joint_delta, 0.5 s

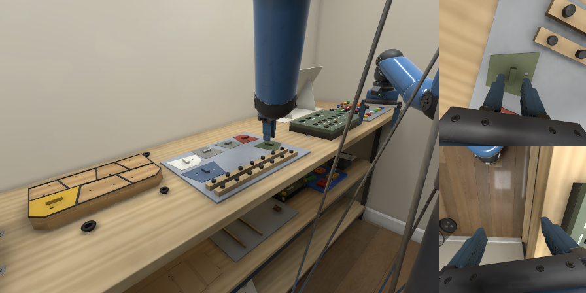R joints 20 9 103 0 -112 28, 456 -353 88, 0 0 -100, 74 67 0, 94. L joints -20 22 77 0 -99 61, 543 49 51, 0 0 -100, -66 75 0, 30. Torso joints 778. Base. Camera -266 372 364, 92 -13 -38, -17 -98 -6

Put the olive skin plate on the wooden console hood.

L499502452500546502470 B500500500
